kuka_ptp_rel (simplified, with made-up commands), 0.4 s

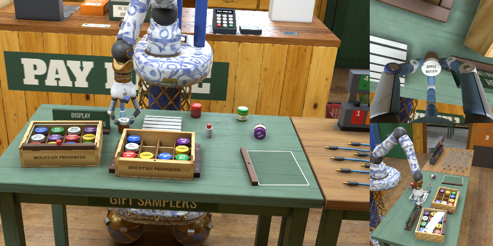R joints 0 44 -18 111 26 30 68, 473 -111 52, -1 0 -100, -26 -97 0, 37, tips 0 -26 146, 23 13 146, -23 13 146. Torso joints 590. Base. Camera 1962 109 760, -90 0 -43, -2 100 4

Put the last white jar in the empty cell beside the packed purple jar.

PTP_REL {A1 -2.20, A2 -4.92, A3 -2.19, A4 0.03, A5 -3.32, A6 4.72, A7 -0.12}
GRIP(21.9)
SET_thumb({thumb_x 0.0, thumb_y -1.5, thumb_z 0.9})
SET_index({index_x 1.7, index_y 1.7, index_z 1.9})
SET_middle({middle_x -1.7, middle_y 1.8, middle_z 0.8})
